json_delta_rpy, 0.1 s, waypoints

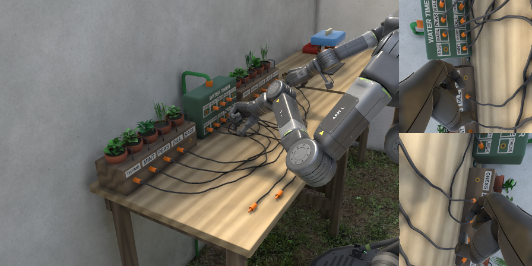R 497 -339 883, 43 -55 -71, 72 69 -10, 11, tips 17 28 106, 18 66 108, 7 44 74, -10 40 66, -22 39 59. L 481 210 913, 44 52 -73, -73 68 4, 11, tips 17 -28 106, 17 -66 108, 6 -44 74, -10 -40 66, -21 -39 59. Base. Camera -141 1270 1524, 53 -73 -44, -83 -56 -6

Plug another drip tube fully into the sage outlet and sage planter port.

{"right": {"position": {"x": -33.8, "y": -11.0, "z": 1.7}, "rotation": {"roll": 1.2, "pitch": -1.1, "yaw": -13.3}, "thumb": {"thumb_x": -0.7, "thumb_y": -0.9, "thumb_z": 0.6}, "index": {"index_x": -0.2, "index_y": 0.6, "index_z": 0.0}, "middle": {"middle_x": 0.0, "middle_y": 0.0, "middle_z": 0.1}, "ring": {"ring_x": -0.1, "ring_y": 1.0, "ring_z": -0.5}, "little": {"little_x": 0.5, "little_y": 0.4, "little_z": -0.3}}, "left": {"position": {"x": -37.7, "y": 44.3, "z": -9.4}, "rotation": {"roll": -0.6, "pitch": -0.4, "yaw": 13.8}, "thumb": {"thumb_x": -0.3, "thumb_y": 0.5, "thumb_z": 0.0}, "index": {"index_x": 0.6, "index_y": 0.1, "index_z": 0.2}, "middle": {"middle_x": -0.4, "middle_y": -0.1, "middle_z": -0.3}, "ring": {"ring_x": -0.1, "ring_y": -1.0, "ring_z": -0.6}, "little": {"little_x": 0.3, "little_y": 0.0, "little_z": -0.1}}, "base": {"forward": 0.2, "left": 0.0, "turn_left": 0.0}}
